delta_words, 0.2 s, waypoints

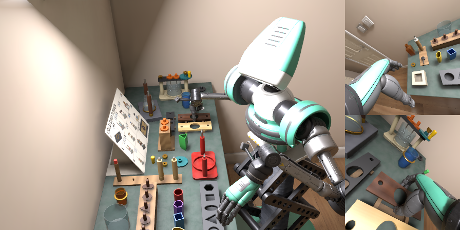R 37 1196 1819, 1 100 0, 1 0 100, 61, tips 15 8 124, 24 84 125, 6 84 125, -10 40 59, -21 40 54. L 134 917 828, 0 100 0, 91 0 42, 96, tips 15 12 123, 21 -106 124, 4 -106 125, -12 -107 122, -28 -104 102. Base. Camera 1226, -4 54 84, 100 8 0

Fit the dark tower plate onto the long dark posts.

R left 24 up 95 away 31 ccw 18 close 14t501522498i499490499m499488498r499503497l500501499 L right 1 tipaway 0 B500500500
